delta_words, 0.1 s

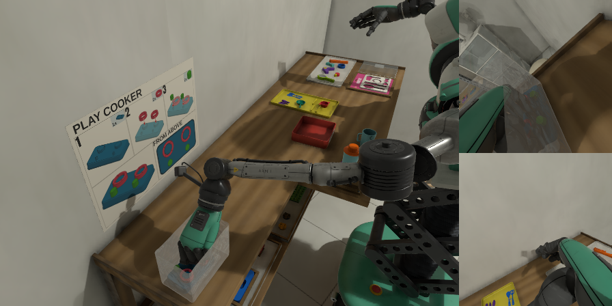R 508 344 1279, -76 64 -13, -24 -10 96, 96, tips 15 -12 123, 21 106 124, 4 106 125, -13 107 122, -28 104 102. L -78 638 448, 5 100 -4, 50 1 87, 0, tips 18 -38 106, 19 -51 107, 7 -45 63, -10 -43 55, -22 -42 51. Base. Camera 650, 0 60 80, 100 0 0

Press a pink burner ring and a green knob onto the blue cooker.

R right 0 L right 0t500501499i499496499m500503504r500504503l501503503 B500500500
